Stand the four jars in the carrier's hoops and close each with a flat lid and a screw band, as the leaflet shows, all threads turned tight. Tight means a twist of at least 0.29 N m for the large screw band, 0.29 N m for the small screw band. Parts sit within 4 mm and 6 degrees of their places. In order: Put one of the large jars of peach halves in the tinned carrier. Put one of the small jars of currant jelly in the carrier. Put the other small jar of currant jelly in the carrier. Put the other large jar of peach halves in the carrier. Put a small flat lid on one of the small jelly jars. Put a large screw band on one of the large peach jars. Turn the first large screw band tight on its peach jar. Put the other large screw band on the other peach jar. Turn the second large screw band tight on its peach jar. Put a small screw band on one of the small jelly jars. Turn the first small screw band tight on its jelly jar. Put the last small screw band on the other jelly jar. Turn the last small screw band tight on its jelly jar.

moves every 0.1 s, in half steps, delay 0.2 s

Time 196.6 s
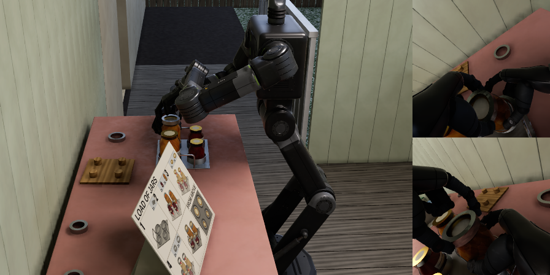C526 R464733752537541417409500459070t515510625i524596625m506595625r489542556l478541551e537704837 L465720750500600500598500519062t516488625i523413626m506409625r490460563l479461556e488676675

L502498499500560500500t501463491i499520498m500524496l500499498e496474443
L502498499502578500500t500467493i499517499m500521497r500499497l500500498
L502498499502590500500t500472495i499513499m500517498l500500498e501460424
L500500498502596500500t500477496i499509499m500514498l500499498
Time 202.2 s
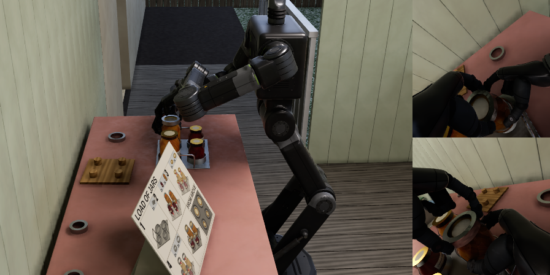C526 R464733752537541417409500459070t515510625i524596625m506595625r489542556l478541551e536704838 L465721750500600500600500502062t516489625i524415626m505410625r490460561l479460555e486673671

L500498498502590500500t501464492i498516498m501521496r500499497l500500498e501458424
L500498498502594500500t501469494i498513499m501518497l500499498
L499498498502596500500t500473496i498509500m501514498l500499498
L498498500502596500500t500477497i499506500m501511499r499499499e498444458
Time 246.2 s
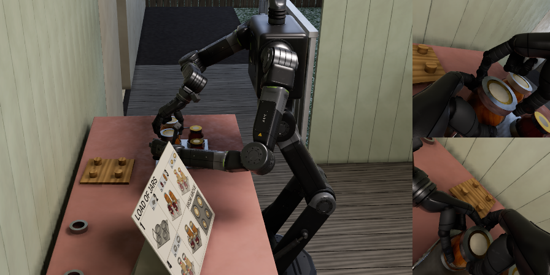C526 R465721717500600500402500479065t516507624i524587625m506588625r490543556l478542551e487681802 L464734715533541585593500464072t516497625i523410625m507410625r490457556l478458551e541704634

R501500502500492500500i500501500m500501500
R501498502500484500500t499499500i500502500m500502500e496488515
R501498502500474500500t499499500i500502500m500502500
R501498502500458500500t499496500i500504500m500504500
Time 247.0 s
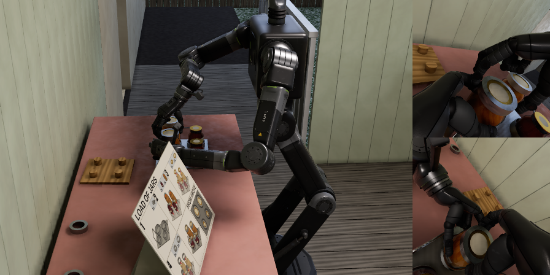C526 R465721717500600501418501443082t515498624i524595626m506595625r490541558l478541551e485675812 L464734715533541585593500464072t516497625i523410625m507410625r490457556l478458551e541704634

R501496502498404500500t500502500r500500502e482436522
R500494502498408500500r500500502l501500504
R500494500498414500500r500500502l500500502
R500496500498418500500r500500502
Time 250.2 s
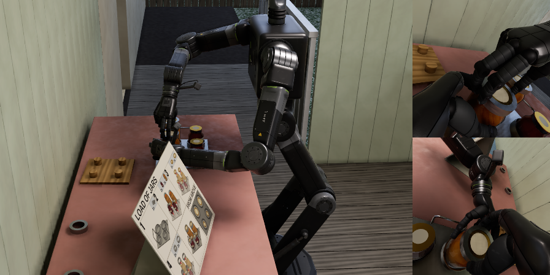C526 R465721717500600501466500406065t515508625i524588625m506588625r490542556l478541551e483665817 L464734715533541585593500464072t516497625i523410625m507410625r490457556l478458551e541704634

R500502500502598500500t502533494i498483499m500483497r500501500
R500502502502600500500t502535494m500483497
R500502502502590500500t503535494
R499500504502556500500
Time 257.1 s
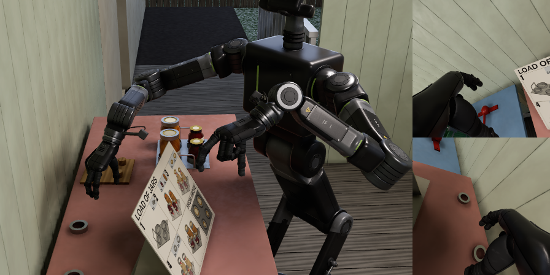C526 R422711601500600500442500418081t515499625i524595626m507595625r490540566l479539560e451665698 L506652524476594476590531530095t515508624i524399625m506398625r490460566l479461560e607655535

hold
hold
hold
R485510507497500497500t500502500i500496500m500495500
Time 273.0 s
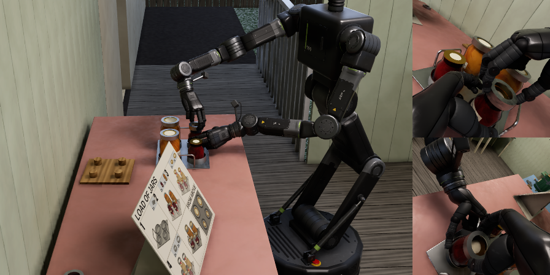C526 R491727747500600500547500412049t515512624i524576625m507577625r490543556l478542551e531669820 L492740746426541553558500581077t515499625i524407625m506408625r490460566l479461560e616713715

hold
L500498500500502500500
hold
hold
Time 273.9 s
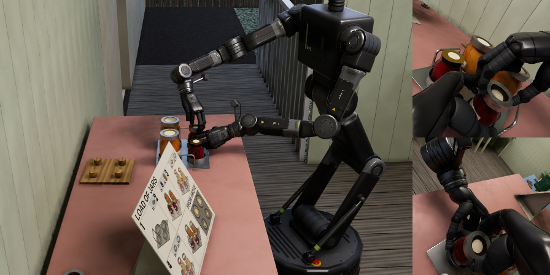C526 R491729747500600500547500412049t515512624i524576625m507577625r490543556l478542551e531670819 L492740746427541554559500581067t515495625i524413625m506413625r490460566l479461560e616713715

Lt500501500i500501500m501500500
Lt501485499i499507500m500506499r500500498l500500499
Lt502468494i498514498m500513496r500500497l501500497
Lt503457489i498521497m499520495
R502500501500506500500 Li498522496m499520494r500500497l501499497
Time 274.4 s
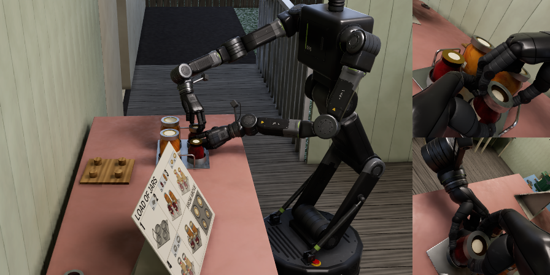C526 R491729747500600500547500412049t515512624i524576625m507577625r490543556l478542551e531670819 L492740746427541554559500581059t515491625i524417626m506418625r490460566l479461559e616713715

R502500501500520500500 Lt504457488i498525496m499523494r500500497l501500497
R502502501500540500500e495516554 Ll500500498
R502502501500560500500 Lr499500497l500500498
R502502501500574500500t503533493m499484496
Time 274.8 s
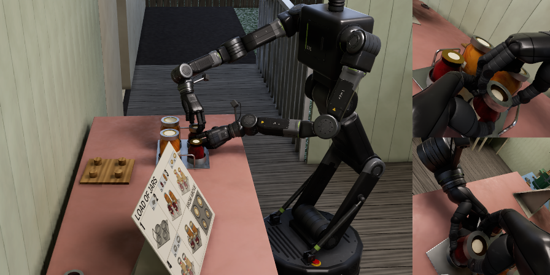C526 R491729747500600500542500409049t515512624i524576625m507577625r490543556l478542551e531671821 L492740746427541554559500581055t514488625i524418626m506418625r491460562l479461556e616713715

R502502501500582500500 Li497524495r500500497l500499498
R502502501500584500500e508520553
R502502501500584500500
R502502501500586500500 Lt505458488i498523496m500521494r500499499l500499499
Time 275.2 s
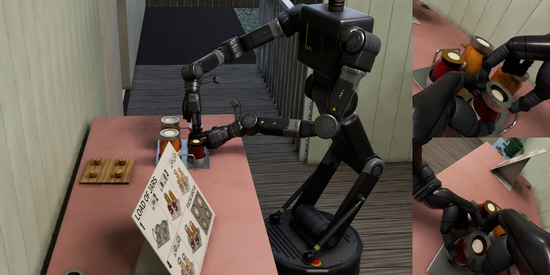C526 R490729747500600500495500400049t515512624i524576625m506577626r490543556l478542551e531674836 L492740746427541554559500581055t515489625i524418626m505419625r490460559l479460553e616713715

R502502501500588500500
R502502501500596500500
R502502501500604500500 Lt504459489i497522496r499499499l500499499
R502502501502610501500
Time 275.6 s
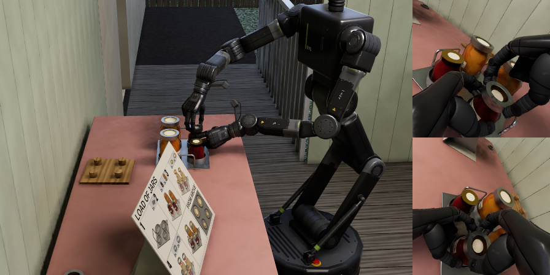C526 R490729747500600500440500420049t515512624i524576625m506577626r490543556l478542551e533678840 L492740746427541554559500581055t515489625i525418626m506419625r490459557l478459552e616713715

R502502501502614501500
R503502502502616501500 Lt504460489r500498499
R503502502502616501500e527496391
R503502502500614500500
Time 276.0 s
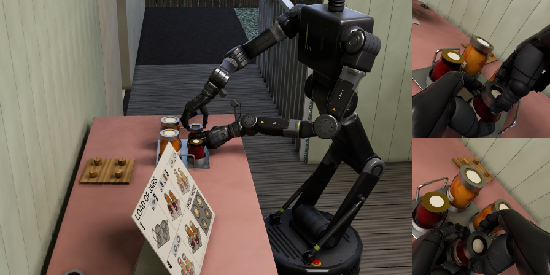C526 R490729747500600500401500483049t515512624i524576625m506577626r490543556l478542551e537684828 L492740746427541554559500581055t515489625i524418626m506419625r490459557l478458551e616713715

R503502502501608498500e518454390
R505502503503570499500
R503500502502530501500
hold
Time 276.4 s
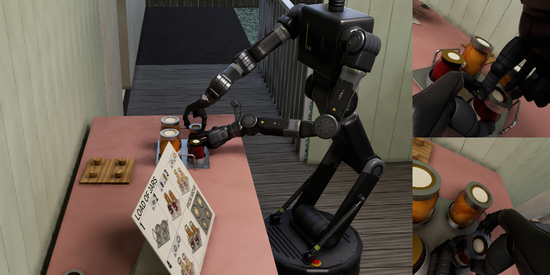C526 R490729748500600499419501558049t514512624i524576625m506577626r490543556l478542551e542680806 L492740746427541554559500581055t515489624i524418626m506419625r490457556l478458551e616713715

R503500502
hold
Rt502517498i499492499m500492498
R504500501501498498500t499500500i500499500m500499500e493490503
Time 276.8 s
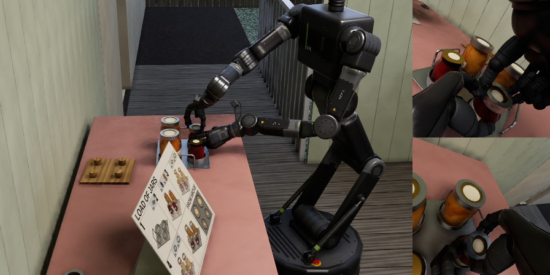C526 R490729748500600500427500568049t515512624i524576625m506577626r490543556l478542551e542678802 L492740746427541554559500581055t515489624i524419626m506419625r490457556l478458551e616713715

R504500501501496498500t500499500i500501500m500501500e491488506
R502500501500494500500t500499500i500501500m500501500e492492509
R503500502500488500500t500499500i500502500m500502500e492500516
R503498502500478500500t500498500i500502500m500502500
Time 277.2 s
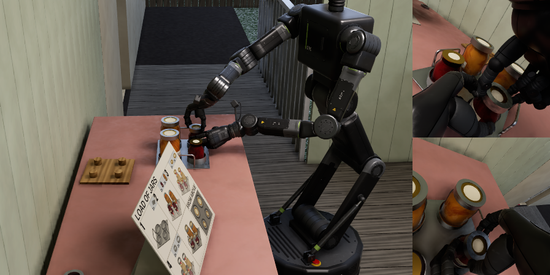C526 R490729748500600500426500567052t515510624i524578625m506578626r490543556l478542551e541677803 L492740746427541554559500581055t515489624i524419626m506419625r490457556l478458551e616713715

R502498501500460500500t500493500i499508500m500508500r500499504l501498502
R502498501498440499500t500495500i499509500l500499503
R502496501498422499500t500498500r500498507l501498506
R501496503500404500500i500502500l500500504
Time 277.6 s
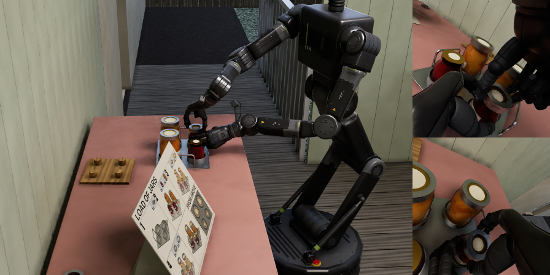C526 R490730748500600501413500549063t515506624i524584626m506584626r490542558l478541552e538678812 L492740746426541554559500581055t515489624i524419626m506419625r490457556l478458551e616713715

R502498501500394500500r500500503l500500502
R503498502498390499500t500501500i500499500r500500502l500500502
R502496501498390499500r500500502
R502496501498392499500
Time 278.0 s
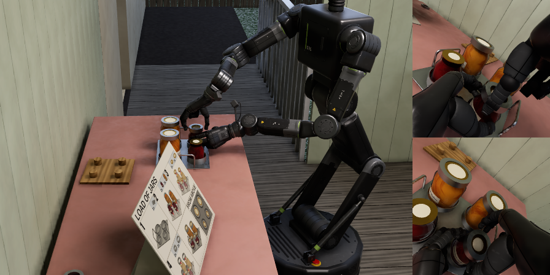C526 R490730748500600501400500493067t515506624i524588626m506587626r490541563l478540557e534679827 L492740746426541554559500581055t515489624i524418626m506419625r490457556l478458551e616713715

R500496500498402499500r500500502l500500501e485468545
R500496500497412501500
R498494499497420501500
R498494499498424499500l501499501 L502498501
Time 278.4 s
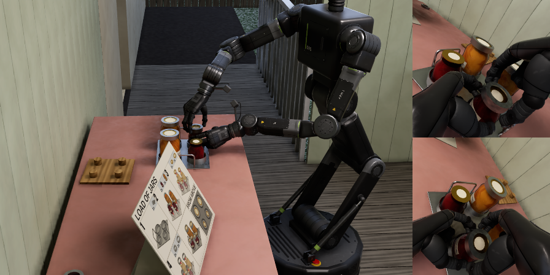C526 R491730748500600502432501426066t515506624i523587626m506587626r490541565l478540558e531675840 L492740746426541554559500581055t515489624i524418626m506419625r490457556l478458551e616713715

R498494499498424499500
R501494498498422499500
R502496501500422500500
R503498499500420500500
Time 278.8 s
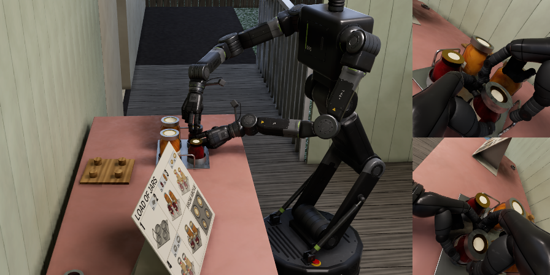C526 R490729748500600501489501401066t515506624i523587626m506587626r490541566l479539560e529671837 L492740746426541554559500581055t515489624i524418626m506419625r490457556l478458551e616713715

R501498498500420500500
R504496498497442501500
hold
hold
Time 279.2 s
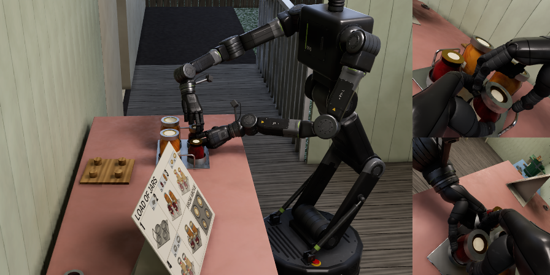C526 R490729748500600501537500407066t515506624i523587626m506587626r490541566l479539560e530670824 L492740746426541554559500581055t515489624i524418626m506419625r490457556l478458551e616713715

R501498503502500501500
R501498503
hold
Rt500504500i500496500m500495500
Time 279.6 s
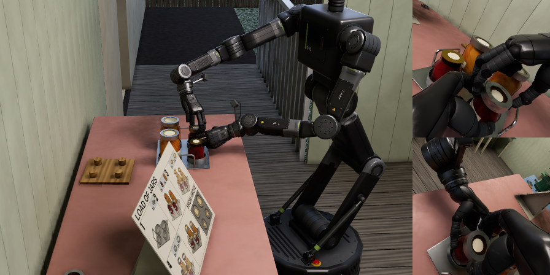C526 R490729748500600500547500412066t515506624i523587626m506587626r490541566l479539560e531668820 L492740746426541554559500581055t515489624i524418626m506419625r490457556l478458551e616713715

R502498501500502500500t500510500i500491500m500490500
Rt500512500i500489500m500488500
R502498501500504500500t500511500i500489500m500494499
Rt500502500i500499500
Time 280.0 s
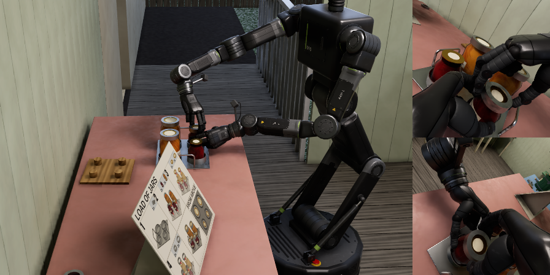C526 R490729748500600500547500412058t515510624i523583626m506583626r490541566l479539560e531668819 L492740746426541554559500581055t515489624i524418626m506419625r490457556l478458551e616713715

R503498499500504500500t502520497i499492499m500490497r500500498l500500498
Rt503535491i498484497m499482495r500500497l500500497
R503496499500502500500t504543487i498479495m499479493
R503496499500508500500m499479493r500500497l501500497
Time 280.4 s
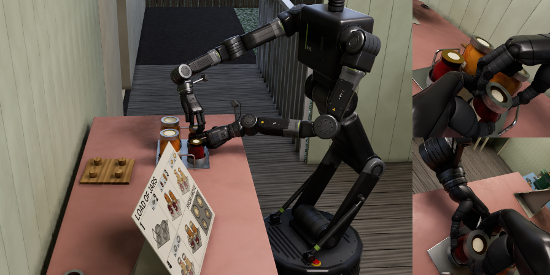C526 R490729748500600500545500411051t514513625i524579626m507579625r490541566l479539559e530669820 L492740746426541554559500581055t515489624i524418626m506419625r490457556l478458551e616713715

R503496499500520500500t505543486i498477495m500476492r500500497
R502498501500534500500m500477493l501501498
R502498501499554502500t505541487i498479495m500478493r500500497l500500498e494510568
R503498502499572502500t505538489i498481496m499480494l500500498
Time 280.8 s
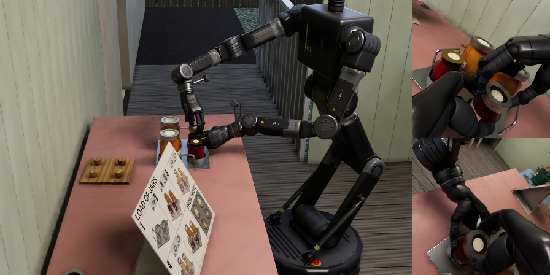C526 R490729748500600501539500408049t514514625i524578625m506578625r490540562l479539555e530670823 L492740746427541554559500581055t515489624i524418626m506419625r490457556l478458551e616713715

R504498501498578499500t504535491i498482497m499481495r499500497l500500498
R503498499498578499500t504533492i498483497m499482495l500501498e502508547
R503498499500576500500t504531492i498484497m499483495r500501498
R503498499500576500500t504530493m500483496l500501499
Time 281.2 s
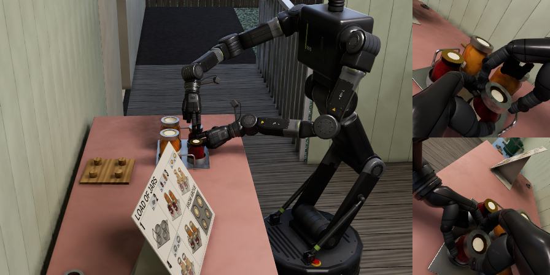C526 R490729748500600500495500400049t514514625i524578625m506578625r490540559l479539553e529671837 L492740746427541554559500581055t515489624i524418626m506419625r490457556l478458551e616713715

R503498499500576500500t504529493i499485497m500484496r500501499l500501499
R503498499500582500500t504532492i499483497m500483495r499501499
R504498498500592500500t504533492m499482495l500501499 Lt505459489m501520495
R504498498500602500500t504534491i498482497m499481495r500501499
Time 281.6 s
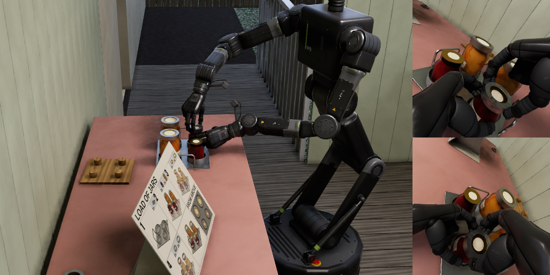C526 R490730748500600500444500417049t514514624i524579625m506578626r490541557l479541551e530673842 L492740746427541554559500581055t515489624i524419626m506419625r490457556l478458551e616713715

R503500499500610500500r500502499
R501500498502612501500e520518408
R501500498503614499500
R503498499503612499500
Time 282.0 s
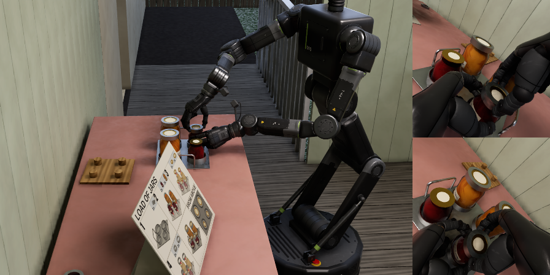C526 R490730748500600499404500471049t515514624i524578626m506578626r490542556l478542550e533679833 L492740746427541554559500581055t515489624i524418626m507419625r490457556l478458551e616713715

R504500501503614499500e535486379
R506500502503596499500e526466392
R506500502503556499500
R504498501501520498500 Lt503460490
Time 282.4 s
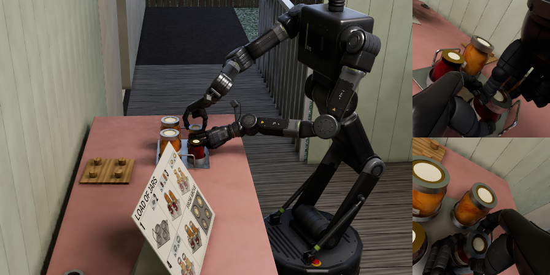C526 R490730748500600499412500548049t514514624i523578626m505578626r490543556l478542550e538679811 L492740746427541554559500581055t516489624i524418626m507419625r490457556l478458551e616713715

hold
R503498502t504533492m500483495
Rt503528494i499485497m500485496
Rt501512499i499494500m500494499
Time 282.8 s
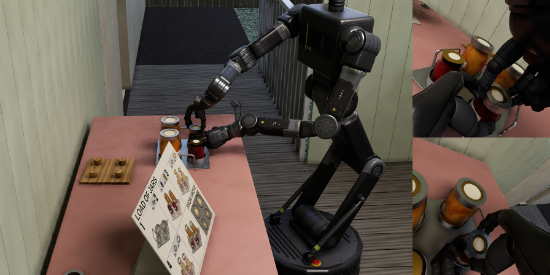C526 R490730748500600500427500568049t514514624i523578626m505578626r490543556l478542550e540675803 L492740746427541554559500581055t515489624i524418626m507419625r490457556l478458551e616713715

R503498499500498500500t500499500i500501500m499500500e493492503
R503498499500496500500t500499500i500501500m500501500e491490506
R502498501500494500500t500498500i500501500m500501500e492490509
R503498502500484500500t500498500i500501500m500501500
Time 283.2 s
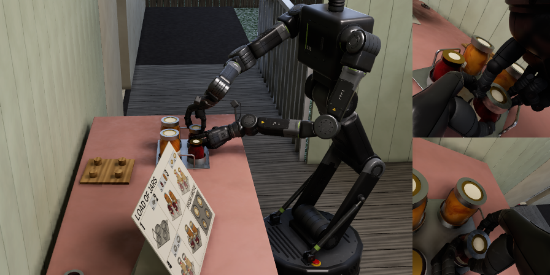C526 R490730747499600500426499567052t514512625i523580626m505580626r490543556l478542550e540675803 L492740746427541554559500581055t515489624i524418626m507419625r490457556l478458551e616713715

R502498501500472500500t500496500i500504500m500504500
R502498501498454499500t500492499i500509499m501509499r500499502l500499501
R501498503498436499500t500495499i500509499r500498506l501498505
R501498506500416500500t500498500i500503500m501504500r500498504l500498504
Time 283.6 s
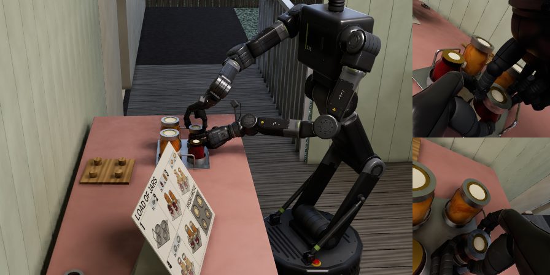C526 R490730747500600500417500556059t515509625i523584626m505583626r490543556l478542550e538674807 L492740746427541554559500581055t515489624i524418626m507419625r490457556l478458551e616713715

R502498504500400500500i500498500m500499500r500498506l501499506
R502498501500390500500r500499505
R502498501500390500500r500499505l501500504 Lt505460490
R502496501498394499500r500500502l500500502e484474575
